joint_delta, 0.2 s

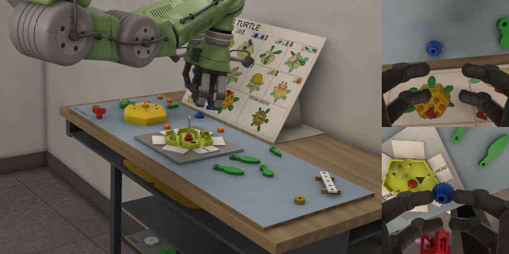R joints -15 -15 83 40 123 151 -110, 460 -70 127, -13 5 -99, -43 -90 1, 20, tips 18 -20 131, 18 16 131, -18 11 128, -18 -11 128. L joints 0 29 18 58 140 120 42, 652 197 72, 15 -2 -99, 12 99 0, 35, tips 18 26 131, 18 -25 131, -18 -25 130, -18 25 130. Torso joints 725. Base. Camera -344 -1142 522, 55 77 -31, 82 -57 5

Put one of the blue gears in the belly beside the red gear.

R434602458421515470416485t500507496i500491496m500497499r500502499 L501500498501506494504501t500500500i500499500m500500500r500500500 B500500500
